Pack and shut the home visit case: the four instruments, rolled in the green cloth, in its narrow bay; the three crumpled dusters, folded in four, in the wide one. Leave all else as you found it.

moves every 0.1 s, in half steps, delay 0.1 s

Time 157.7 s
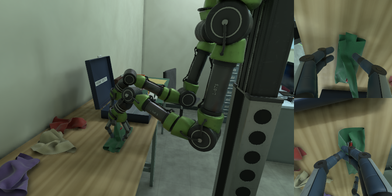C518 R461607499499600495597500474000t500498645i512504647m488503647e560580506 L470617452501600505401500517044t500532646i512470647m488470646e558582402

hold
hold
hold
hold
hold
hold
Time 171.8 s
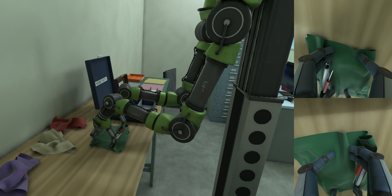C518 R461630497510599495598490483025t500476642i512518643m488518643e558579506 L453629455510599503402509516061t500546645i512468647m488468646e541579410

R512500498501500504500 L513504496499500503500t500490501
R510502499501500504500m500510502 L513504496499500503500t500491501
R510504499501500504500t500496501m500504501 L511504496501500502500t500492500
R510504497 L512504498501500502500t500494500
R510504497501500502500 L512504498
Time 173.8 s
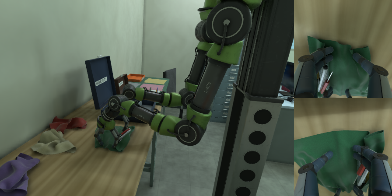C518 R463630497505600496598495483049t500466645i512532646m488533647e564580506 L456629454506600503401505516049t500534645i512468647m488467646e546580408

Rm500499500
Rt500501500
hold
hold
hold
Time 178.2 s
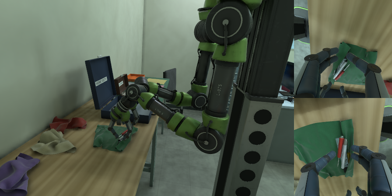C518 R478616486500600498597499475038t500472645i512528646m488528646e576582506 L473613445500600505400500503020t500518644i512481645m488481646e562582399

R480514462503490501500m500501500 L493500485500504500500i500498501
R481518466503492501500 L493500485500504500500
R487524471500492500500 L491500486500504500500
R489526478500492500500 L491500486500504500500
R493528485 L491500486500504500500
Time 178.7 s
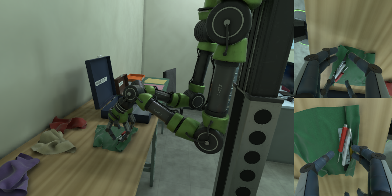C518 R474619479500600500598500481043t500469646i512529647m488529647e571581504 L471613442501600505400501506025t500522645i512479646m488480646e562582399

R497530490500496500500 L491500486500504500500
R500528494 L491500486501504502500
R501524497500498500500 L491500486501504502500
R502518499 L494500487500504500500
R502514499 L497500490
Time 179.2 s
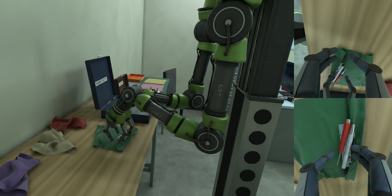C518 R473625477500600500599500483043t500469646i512529647m488529647e570581504 L469613439501600505400500509025t500522645i512479646m488479646e562582399

L498500494500502500500
R502504499
hold
hold
Rm500501500
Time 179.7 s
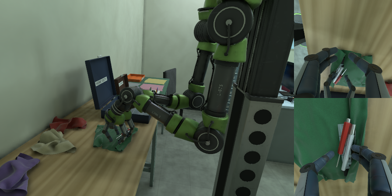C518 R473626477500600500599500484043t500469646i512529647m488529647e570581504 L469614438501600505401500510025t500522645i512479646m488479646e561582399

hold
hold
Rm500502500
R503500501
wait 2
R501500502
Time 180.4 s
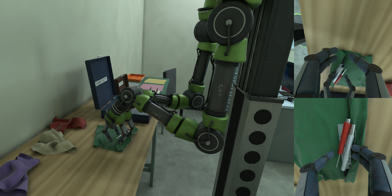C518 R473626477500600500599500483043t500469646i512529647m488529646e571581504 L469614438501600505401500510025t500522645i512479646m488479646e562582399

Rt500505500i500494500m500494501
R503500501m500491501
Rt500505500m500496501
Rt500505500i500494500m500494500
Rt500501500i500499500m500498500
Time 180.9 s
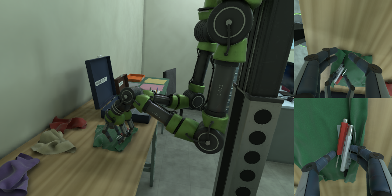C518 R473627477500600500599500483033t500474646i512525647m488523647e571581504 L469614438501600505401500510025t500522645i512479646m488479646e562582399

Rt500504499i500496499m500495499
Rt500505499i500495499m500495499
hold
Rt500504499i500496499m500497499
Rt500504499i500496499m500497499
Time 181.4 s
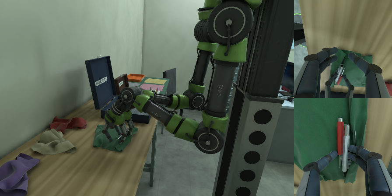C518 R473627477500600500599500483025t500478645i512521647m488519646e571581504 L469614438501600505401500510025t500522645i512479646m488479646e562582399

Rt500501500i500499500m500502500
R504500499t500502500i500499500
R506500498i500499500
R508500499t500502500
R508500499t500502500
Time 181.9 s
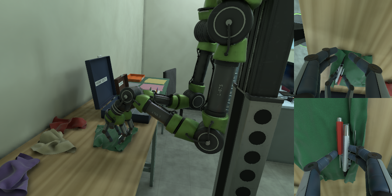C518 R473627477500600500599500483026t500478645i512521647m488520646e571581504 L469614438501600505401500510025t500522645i512479646m488479646e562582399

R508500499i500498499
Ri500497499m500499500
R506498500t500502500
R506498500i500497500
R508498499t500503500
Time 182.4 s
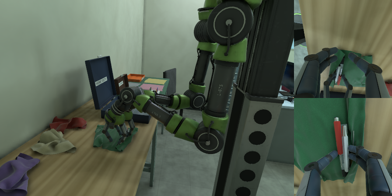C518 R474627477500600500599500484026t500478646i512521647m488521647e572581504 L469614438501600505401500510025t500522645i512479646m488479646e562582399

R508500499
Rt500503499
Ri500497499m500498500
R504500499
hold
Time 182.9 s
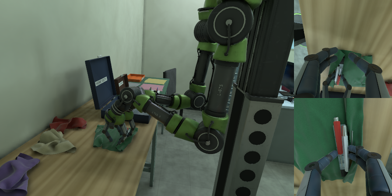C518 R475626477500600500599500484025t500479646i512521647m488520647e573582505 L469614438501600505401500510025t500522645i512479646m488479646e562582399

Rt500503499
Ri500497499
hold
hold
hold
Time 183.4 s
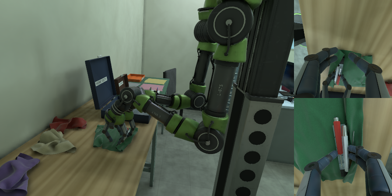C518 R475627477500600500599500484025t500478646i512520647m488520647e573582505 L469614438501600505401500510025t500522645i512479646m488479646e561582399

Rt500502499i500498499m500500499
Rt500498499i500502499m500504500
Ri500503499
Rt500497499i500503499m500504500
hold
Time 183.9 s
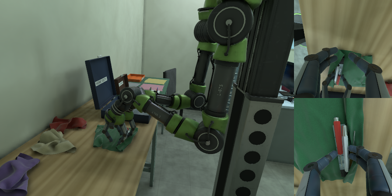C518 R475627477500600500599500483028t500477645i512522646m488522647e573582505 L469614438501600505401500510025t500522645i512479646m488479646e561582399

Rt500498501i500502501
hold
Rm500501500
hold
Rm500501500
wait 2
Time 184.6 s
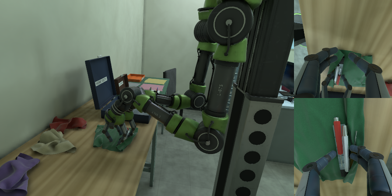C518 R475627477500600500599500483033t500475646i512525647m488525646e573582505 L469614438501600505401500510025t500522645i512479646m488479646e562582399

hold
R503496501 L501500502
R503492501 L501502504500502500500
R503486501 L501506508498502501500
R503480501m500500501 L501510510498504501500
R504474505m500499500 L500514515498504501500
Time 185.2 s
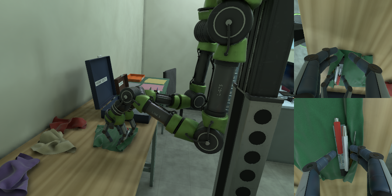C518 R476625477500600500599500483033t500475646i512525647m488525647e573582505 L469615439501600504401500511025t500522645i512479646m488479646e561582400

R505472509m500499500 L501516516498504501500
R508476518 L502518518498504501500
R512482525 L502516518498504501500
R516490537 L501514516496504501500
R518494545 L500514515
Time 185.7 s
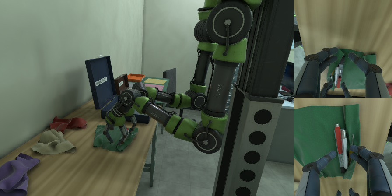C518 R477621480500600500599500483033t500475646i512525647m488525647e574582505 L468618442501600503401500514025t500522645i512479646m488479646e561582400

R518496551 L502514514496504501500
R521498552 L503512516
R521500552 L503512516498504501500
R521502552 L502512514
R520506550 L502512512498502501500
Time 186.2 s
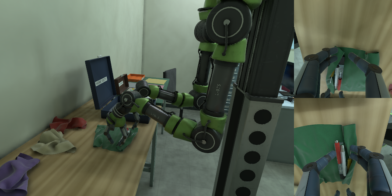C518 R480621490500600500599500484033t500475646i512525647m488525647e579582507 L468621445500600501401500516025t500522645i512479646m488479646e560582400

R519510546 L503514510498502501500
R518516538 L502516508
R515520529 L504518505
R510526520 L503520503
R506526511 L503522501
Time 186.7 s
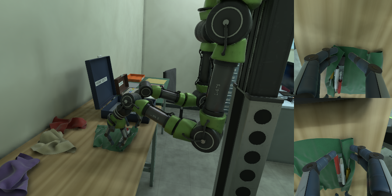C518 R484624498500600500599500484033t500475646i512525647m488525647e585582508 L469624447500600500402500517025t500522645i512479646m488479646e559582401

R504526505 L502524499
R503522501 L502520499
R502518499 L502516499
R502510499 L502510499
L502506499
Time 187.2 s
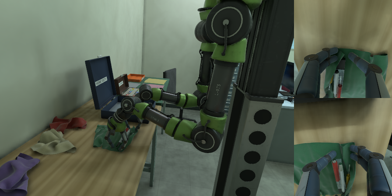C518 R484628499500600500599500483033t500475646i512525647m488525647e586582509 L469628447500600500402500517025t500522645i512479646m488479646e560582400

R502502499
hold
R502500499
hold
Lm500499501
hold
R502502499 L502502499
L502504499
R502504499 L502506499
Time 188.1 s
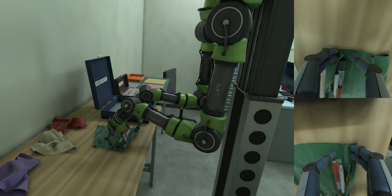C518 R484629499500600500599500484033t500475646i512525647m488525647e586582509 L469629447500600500402500517026t500522645i512479646m488479647e560582400

R502504499 L502506499
R502504499 L502506499
R502504499
hold
hold
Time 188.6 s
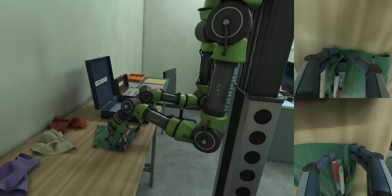C518 R484630499500600500599500484033t500475646i512525647m488525647e586582509 L469630447500600500402500517025t500522645i512479646m488479647e560582400

hold
Rt500496500i500504500m500504500 Lt500504500i500495500m500495500
Rt500486499i500514500m500512500 L504504499t500513500i500485500m500485500
R504502501t500474499i500526499m500520500 L506504500t500520500i500474499m500474499
R506502500t500464497i500537498m500528500 L510504499t500528500i500464498m500463498
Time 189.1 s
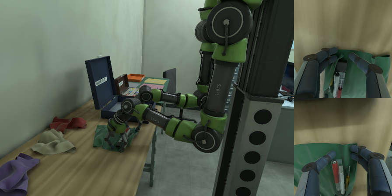C518 R484630499500600500599500484039t500471646i512527646m488528647e586582509 L469630447500600500402500517032t500525646i512476646m488477646e560582400

R508502499t500474499i500539496m500532499 L512504498t500536498i500457495m500455495
R508502499t500488500i500532494m500529497 L511504496t500538496i500456492m500452491
R508502498t500499501i500520495m500521496 L510502497t500532495i500477497m500465492
R506500498t500503501i500496501m500512496 L510500497t500521495i500499502m500496501
R506500498t500505501i500487505m500496501 L510500499t500502500i500512505m500513506
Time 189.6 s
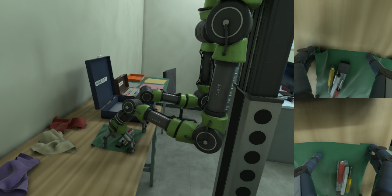C518 R485630499501600500599499483113t500439645i512573642m488566645e587582509 L470630447500600500402500517126t500573643i512421641m488419640e561582400

R506502500t500506501i500483505m500489503 L510504499t500491503m500517507
R506502500m500487504 L510504499t500487504i500507502m500511504
R506504500t500505500 L510506499
R506504498t500504500i500494501m500494501 L510508499t500493503i500506502m500506502
R506504498 L510508499t500490503i500509502m500509502
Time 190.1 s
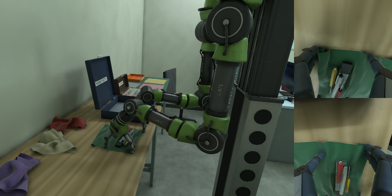C518 R486630499500600500599500483097t500445646i512560646m488560647e588582509 L472631446500600500402500517120t500570644i512433646m488433646e563582399

R506504498 L510506499
R506504500 L510506499t500493502i500506501m500506501
R506504500t500501500 L510506497t500496501m500504501
R506502500m500498500 L510506497t500498500
L511506496i500501500m500501500
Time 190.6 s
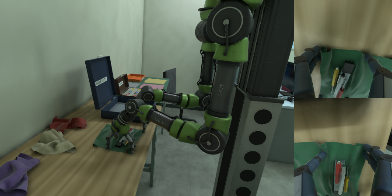C518 R487630499501600500599499484093t500447646i512557646m488556647e589582509 L473630446500600500402500518110t500565646i512438647m488437647e564582398

R506502500 L511506496t500499500
R508502499 L513506496
Ri500499500 L513504496m500499500
R508502499i500499500m500499500 L514504498
R508502498 L512504498
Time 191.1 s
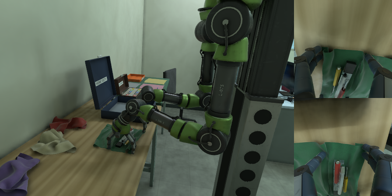C518 R487630499501600500599499483091t500447646i512555647m488555647e589582509 L474630446500600500402500517108t500565646i512439647m488440647e565582398

R508502498 L510504497t500502500i500495500m500494500
Rt500501500 L508504498m500492500
Lt500502500m500492499
R504504501501502502500m500499500 Lm500495499
L504504499500498500500t500501500
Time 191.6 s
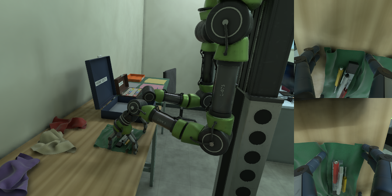C518 R488630498501600500599499484090t500448645i512554646m488555647e590582509 L476630446500600500402500517117t500568646i512434647m488432647e566582397

Rt500501500i500499500 Lm500501500
Lm500502500
Lt500499500
R502502499t500501500m500499500 Lm500502500
hold
Rm500499500
Rt500503500i500498500m500497500 L502502499t500494500i500504500m500505500
R502500499t500505500i500496501m500496500 L502500499t500487500i500512500m500512500
